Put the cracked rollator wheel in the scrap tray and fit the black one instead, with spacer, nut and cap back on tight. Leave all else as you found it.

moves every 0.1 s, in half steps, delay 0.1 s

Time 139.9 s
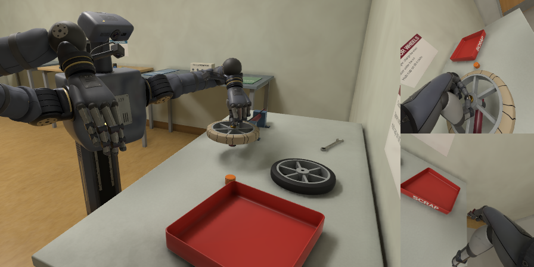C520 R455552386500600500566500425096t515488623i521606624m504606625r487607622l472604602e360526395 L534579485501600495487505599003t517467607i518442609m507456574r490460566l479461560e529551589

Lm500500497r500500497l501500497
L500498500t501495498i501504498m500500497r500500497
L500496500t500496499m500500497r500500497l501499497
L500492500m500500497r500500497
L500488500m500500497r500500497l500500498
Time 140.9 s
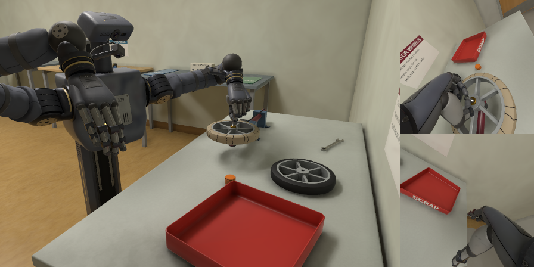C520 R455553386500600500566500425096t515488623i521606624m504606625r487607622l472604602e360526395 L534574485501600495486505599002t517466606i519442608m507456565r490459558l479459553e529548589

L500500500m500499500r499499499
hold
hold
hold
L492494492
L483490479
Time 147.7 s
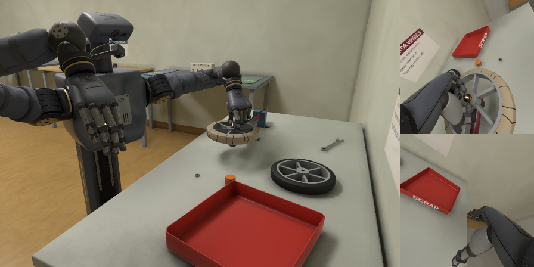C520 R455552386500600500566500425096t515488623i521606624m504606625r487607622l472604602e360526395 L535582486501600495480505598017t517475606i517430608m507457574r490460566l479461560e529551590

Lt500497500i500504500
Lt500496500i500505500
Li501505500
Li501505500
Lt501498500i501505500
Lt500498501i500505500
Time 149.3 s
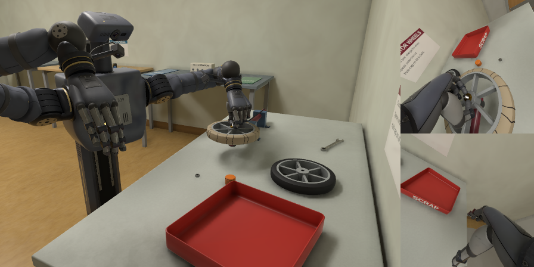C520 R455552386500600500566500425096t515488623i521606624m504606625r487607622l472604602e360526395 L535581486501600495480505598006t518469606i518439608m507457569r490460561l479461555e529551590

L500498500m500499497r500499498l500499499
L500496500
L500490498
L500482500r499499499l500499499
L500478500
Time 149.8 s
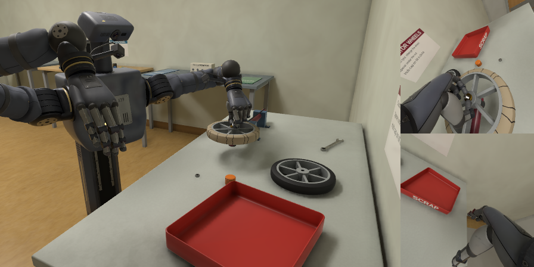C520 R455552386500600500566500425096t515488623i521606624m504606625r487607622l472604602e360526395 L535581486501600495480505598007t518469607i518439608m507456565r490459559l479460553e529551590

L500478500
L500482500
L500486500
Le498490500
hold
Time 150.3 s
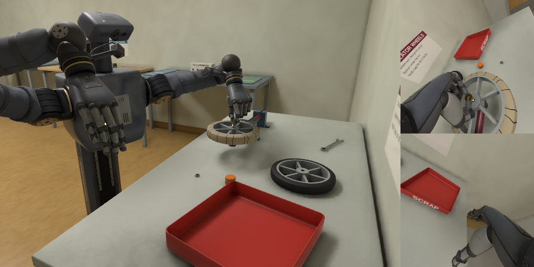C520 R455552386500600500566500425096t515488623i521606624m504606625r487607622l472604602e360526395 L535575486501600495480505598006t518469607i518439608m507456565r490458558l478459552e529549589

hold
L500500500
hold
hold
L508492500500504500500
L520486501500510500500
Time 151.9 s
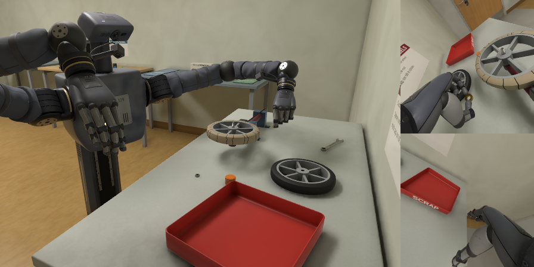C520 R455552386500600500566500425096t515488623i521606624m504606625r487607622l472604602e360526395 L574584486498600495535506593006t518469607i518439608m507456565r490458558l478459552e537543572

L518592501500528498500
L506586500500522498500e514522469
L502568502500514500500
L500548502500506500500
L500530500
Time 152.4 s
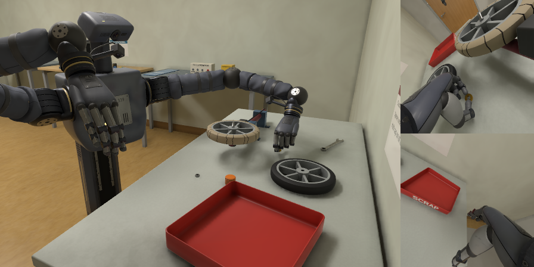C520 R455552386500600500566500425096t515488623i521606624m504606625r487607622l472604602e360526396 L577606487496600496554505584006t518469607i518439608m507456565r490458558l478459552e540549562

L500514500
hold
L500506500
L500506500500500500500
hold
Li500503499
Lt500499500i500501500
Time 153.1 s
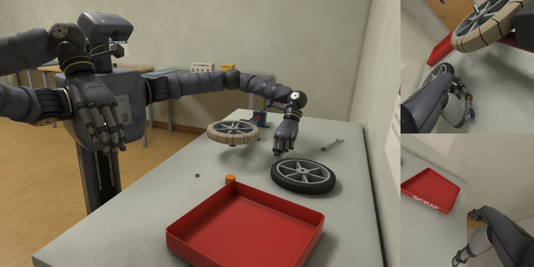C520 R455552386500600500566500425096t515488623i521606624m504606625r487607622l472604602e360526395 L577608487497600495554506584006t518469606i518439608m507456565r490458558l478459552e541551562

Lt500501500i500499500
Lt500503500i500498500
Lt500505501i500497500
Lt500505501i500496500
Lt499507502i499494500m500501504r500500502l500502502
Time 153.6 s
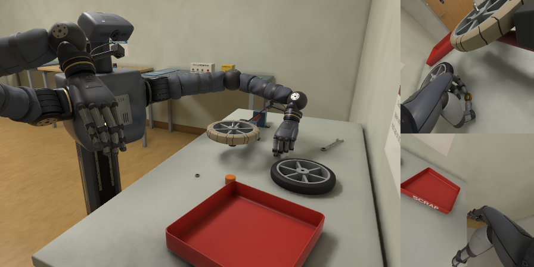C520 R455552386500600500566500425096t515488623i521606624m504606625r487607622l472604602e360526395 L577609486497600495554506584012t518472606i518435608m507456565r490458558l478459552e541551562

Lt499507501m500500506l501502503
Lt499505500m499500506r500501506l501501505
Lt499504500m499500505
L500500502m500500504r500501505l500500503
L500492502r500500502l500500502
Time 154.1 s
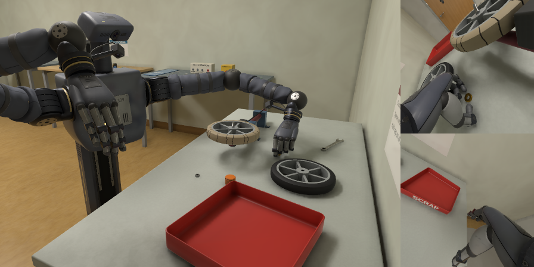C520 R455552386500600500566500425096t515488623i521606624m504606625r487607622l472604602e360526396 L577609486497600496554505584020t516478606i517431608m506456572r490460564l479461558e541551562

L500480500500502500500t499506500i499494500m500500501r500500502
L500454498500504500500i499492500
L498432498500508500500t500503500
L494414500500512500500e499466488
L488402499500516500500e497460486
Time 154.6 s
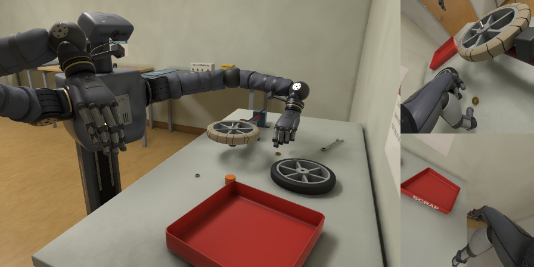C520 R455552386500600500566500425096t515488623i521606624m504606625r487607622l472604602e360526396 L577597487497600496558505581029t516484607i516423608m506456574r490460566l479461559e540548561

L474400497500518500500e497464488
L458408494500520500500e494468496
L438426491500520500500e492474510
L422446490500520500500
L408472490502520502500
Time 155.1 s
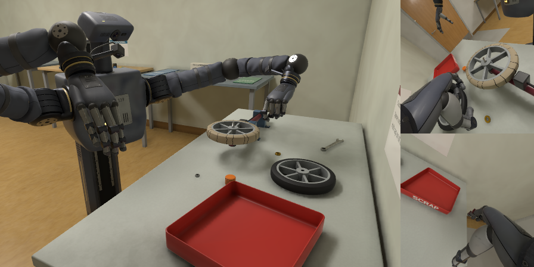C520 R455552386500600500566500425096t515488623i521606624m504606625r487607622l472604602e360526396 L563572485497600496573505568029t516484607i516423608m506456574r490460566l479461559e539538562

L398490487500518502500
L399498485500518502500e493498522
L406500488500516502500e495494512
L428500491500512500500
L454500494500508500500
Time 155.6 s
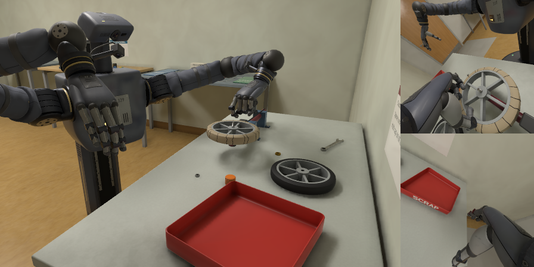C520 R455552386500600500566500425096t515488623i521606624m504606625r487607622l472604602e360526396 L538571482496600497583504556029t516484607i516423608m506456574r490460566l479461559e537537566

L480502497500504502500
hold
L500500500
hold
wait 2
L498510506
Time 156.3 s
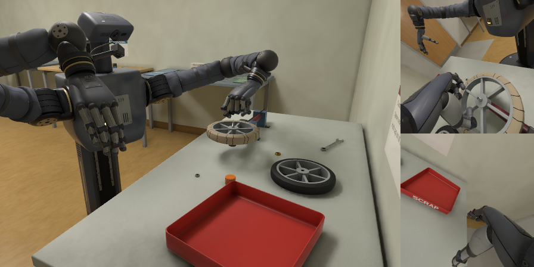C520 R455552386500600500566500425096t515488623i521606624m504606625r487607622l472604602e360526396 L535571482496600497584505554029t516484607i516423608m506456574r490460566l479461559e537538566

L493520512500498500500
L491536514500496500500
L493546514498494500500
L496546510
L498540504
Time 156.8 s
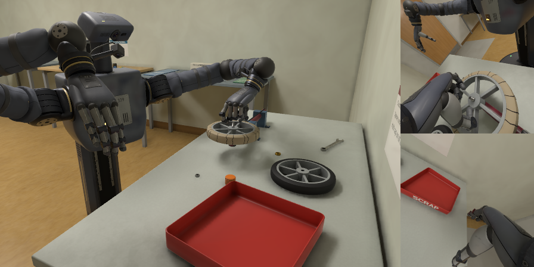C520 R455552386500600500566500425096t515488623i521606624m504606625r487607622l472604602e360526396 L534578484496600497582505557029t516484607i516423608m506456574r490460566l479461559e537542571

L500528500
L500516500
L500506500
hold
Lt501496500i501505500
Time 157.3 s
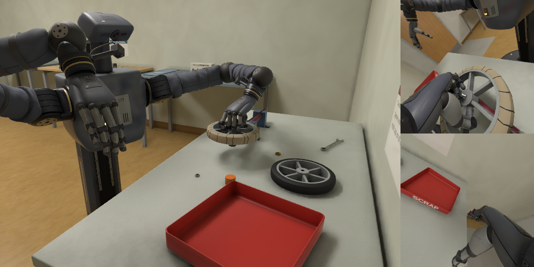C520 R455552386500600500566500425096t515488623i521606624m504606625r487607622l472604602e360526395 L534585485496600497582506557029t516484607i516423608m506456574r490460566l479461559e537544572

Lt501495500
Li501505500
Lt500497500i500505500
Li500505500
Lt500498500i500505500
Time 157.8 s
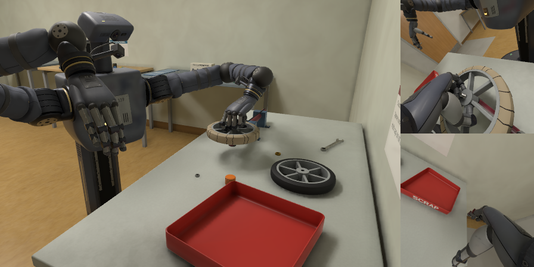C520 R455552386500600500566500425096t515488623i521606624m504606625r487607622l472604602e360526396 L534585485496600496582506557021t517479607i517429608m506456574r490460566l479461559e537544572

Lt500500499i501503499
Lt500495498i501506497m500500498r500500497l500500498
Lt500491497i501509495m500500497l501500497
Lt500495498i501505497m500500497r500500497
Lt500497499i501504499m500500497r500500497l501499497
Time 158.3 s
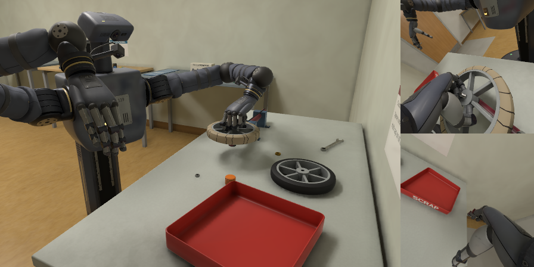C520 R455552386500600500566500425096t515488623i521606624m504606625r487607622l472604602e360526396 L534585485496600496582506557019t517478607i517432608m506456572r490460564l479461557e537544572

Lm500500497
Li500504499m500500497r500500497l500500498
Lm500500497r500499497l500500498
hold
Li501505498m500500497r500499497l500499498
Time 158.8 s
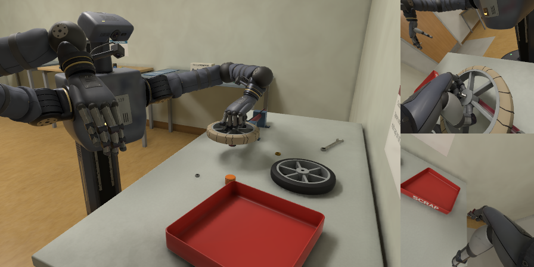C520 R455552386500600500566500425096t515488623i521606624m504606625r487607622l472604602e360526396 L534585485496600497582506557019t517478607i517431608m506456567r490460560l479460554e537544572

L498498500
L498492500m500500497r500499498
L500484500m500499498l500499499e498488498
L500472498t500496498i501506497r500499499
L498460500t500495498i501507497r500499499
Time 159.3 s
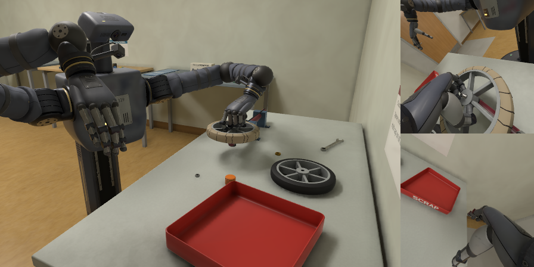C520 R455553386500600500566500425096t515488623i521606624m504606625r487607622l472604602e360526396 L534584485496600496582506557019t517478607i517431608m506456563r490458557l478459552e537543572

L498452500t500494497i501508496
L498442498500496500500t500492496i501509496
L498436496502492500500t500491496i502510496
L499436480502484500500
L498444460500476500500t500491496e499468480
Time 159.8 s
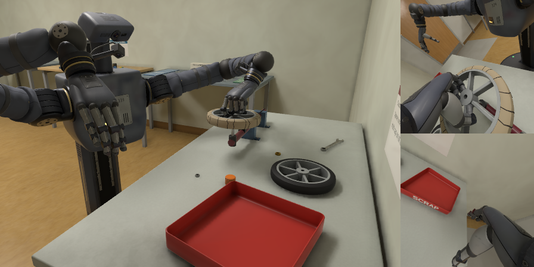C520 R455552386500600500566500425096t515488623i521606624m504606625r487607622l472604602e361526396 L534570485496600497580505559019t517478607i517432607m506455563r490457556l478458551e536539571

L497466434500468500500e500462468
L498484412500464500500
L497496400500464500500
L497506396500464500500
L497514396498464500500
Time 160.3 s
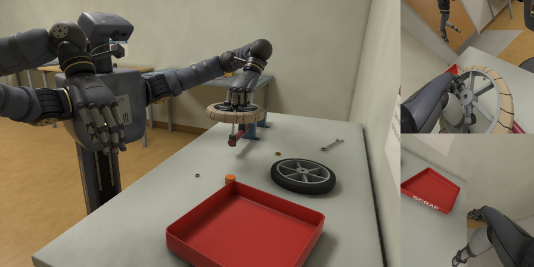C520 R455553386500600500566500425096t515488623i521606624m504606625r487607622l472604602e360526396 L533562465496600496559505580019t517477607i518432607m506455563r490457556l478458551e537531560

L497520396498464498500e495472432
L497526398500462498500e491470428
L497526398498462498500e488472423
L497528398498464500500e484474419
L497528398498464500500e476476413
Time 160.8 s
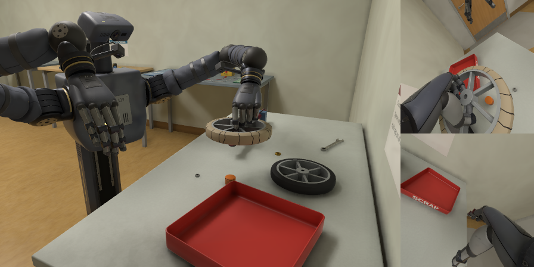C520 R455552386500600500566500425096t515488623i521606624m504606625r487607622l472604602e360526396 L532568436498600496528505596019t517477607i518432607m506455563r490457556l478458551e535523540

L497528398498462498500e468476406
L497528398500462498500e463482402
L497528396498464498500e457492398
L497530396498464498500e457510398
L497528398500462500500e457528396
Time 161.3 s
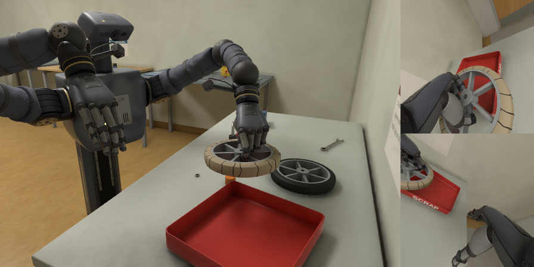C520 R455553386500600500566500425096t515488623i521606624m504606625r487607622l472604602e360526396 L531575408500600495494505600019t517477607i518432607m506455563r490457556l478458551e526518513

L497528400500464500500e455546398
L498530406498466498500e454562406
L500532420498468498500e452562416
L500530448498474498500
L499522472500484498500
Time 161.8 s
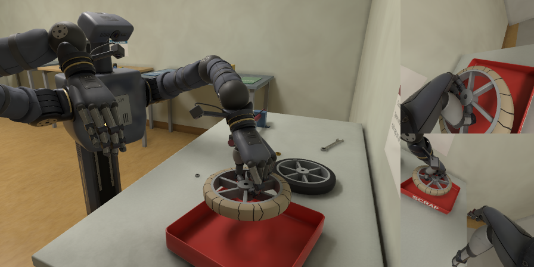C520 R455553386500600500566500425096t515488623i521606624m504606625r487607622l472604602e360526396 L530584382501600495462505592019t517477607i518432607m506455563r490457556l478458551e513531487

L500510490500492498500t502491496
hold
L502500502
hold
hold
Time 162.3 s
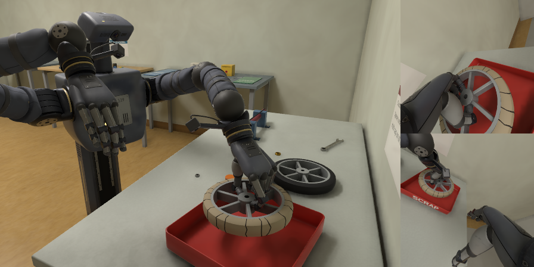C520 R455553386500600500566500425096t515488623i521606624m504606625r487607622l472604602e361526396 L530587378503600495455505589019t518477607i518432607m506455563r490457556l478458551e509535482

hold
L500506500
L500516500
L500530502e512522501
L500540502
